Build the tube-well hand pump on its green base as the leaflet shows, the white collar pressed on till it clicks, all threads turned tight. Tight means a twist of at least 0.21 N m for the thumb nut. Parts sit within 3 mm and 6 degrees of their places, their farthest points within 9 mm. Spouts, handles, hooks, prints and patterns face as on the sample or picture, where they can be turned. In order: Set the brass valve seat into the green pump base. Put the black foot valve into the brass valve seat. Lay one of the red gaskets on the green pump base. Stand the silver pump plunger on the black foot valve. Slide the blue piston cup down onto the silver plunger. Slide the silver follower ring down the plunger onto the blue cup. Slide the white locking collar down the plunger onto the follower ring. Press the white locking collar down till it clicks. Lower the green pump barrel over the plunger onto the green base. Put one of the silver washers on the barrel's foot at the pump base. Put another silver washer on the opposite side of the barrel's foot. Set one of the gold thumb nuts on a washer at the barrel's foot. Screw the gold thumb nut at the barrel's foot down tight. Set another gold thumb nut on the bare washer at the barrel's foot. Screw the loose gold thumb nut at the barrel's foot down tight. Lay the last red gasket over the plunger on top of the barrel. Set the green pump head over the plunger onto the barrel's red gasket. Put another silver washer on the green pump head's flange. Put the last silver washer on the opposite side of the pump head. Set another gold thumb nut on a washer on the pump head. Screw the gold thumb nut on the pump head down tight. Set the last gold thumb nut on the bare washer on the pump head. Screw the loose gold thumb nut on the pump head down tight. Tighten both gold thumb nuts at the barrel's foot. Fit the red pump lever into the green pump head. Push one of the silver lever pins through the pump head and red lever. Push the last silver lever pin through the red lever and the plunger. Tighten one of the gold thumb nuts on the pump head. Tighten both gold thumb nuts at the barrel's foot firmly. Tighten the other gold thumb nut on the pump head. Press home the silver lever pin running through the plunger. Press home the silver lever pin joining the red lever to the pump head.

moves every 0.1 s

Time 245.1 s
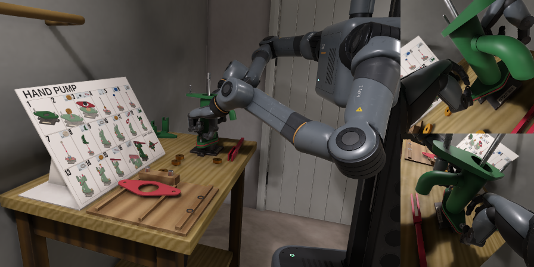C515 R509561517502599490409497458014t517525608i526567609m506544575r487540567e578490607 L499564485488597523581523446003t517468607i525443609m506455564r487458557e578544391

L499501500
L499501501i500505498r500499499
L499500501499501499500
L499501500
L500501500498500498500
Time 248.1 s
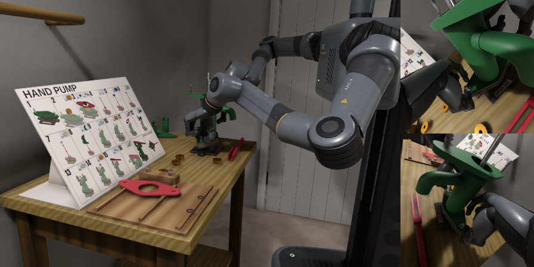C515 R509561517502599490409497458014t517525608i526567609m506544575r487540567e578490607 L499568485505599512581503442014t517474608i526433609m506456573r487460566e568540393

Lm500500503
L500498500
L500494500
L500488500
L500482500
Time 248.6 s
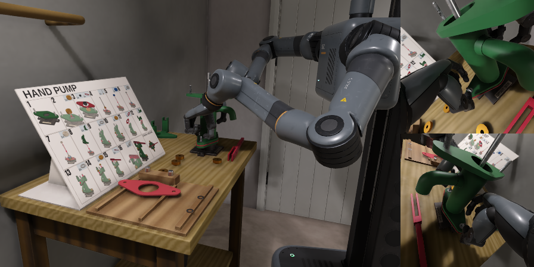C515 R509561517502599490409497458014t517525608i526567609m506544575r487540567e578490607 L499564485505599512581503442014t517474608i526433609m506456575r487460566e567539393

L500483500
L501491500
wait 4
Lt500501501i500499502
Lt500506508i501491510
Lt499520515i502477516
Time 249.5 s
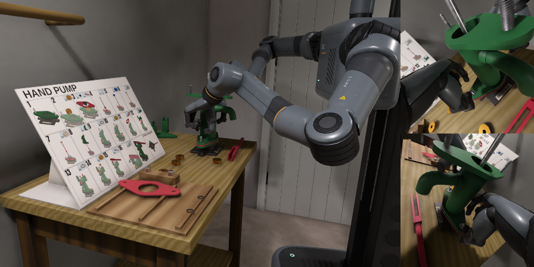C515 R509561517502599490409497458014t517525608i526567609m506544575r487540567e578490607 L499561485505599512581503442016t517476610i526431613m506456575r487460566e566538393

Lt500530514i503469512
Lt500531506i502474504
Li502485499
Lt500510498i500493498
hold
